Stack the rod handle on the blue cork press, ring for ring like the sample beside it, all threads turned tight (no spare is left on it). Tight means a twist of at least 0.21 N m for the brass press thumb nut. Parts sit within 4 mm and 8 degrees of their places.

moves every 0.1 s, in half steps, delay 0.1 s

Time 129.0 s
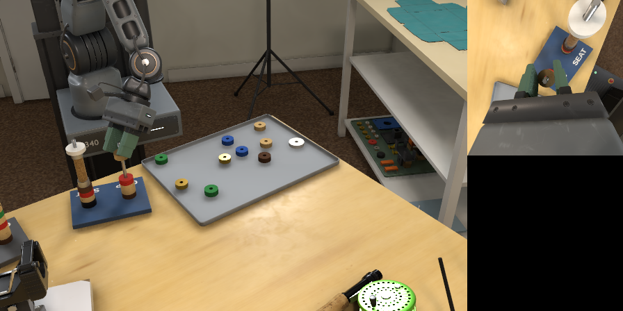C533 R431650485466576445415500553029e413545557

R500554500
R500538500
R500526500500500500513
R500512500
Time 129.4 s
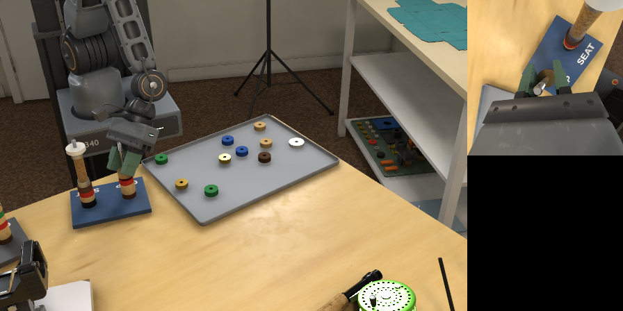C533 R431660486466576445415500553029e420549548

hold
hold
hold
hold
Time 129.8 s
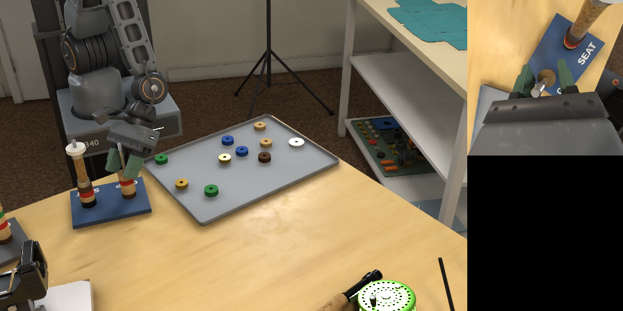C533 R431661486466576445415500553042e421550547

R500500500
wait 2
R500480500
R500456500
R498430501
R501414502
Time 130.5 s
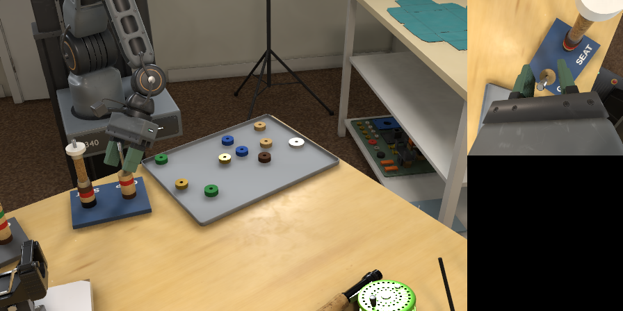C533 R431655486466576445415500553042e419548550

R513406502
R528414502
R559446502
R584484503
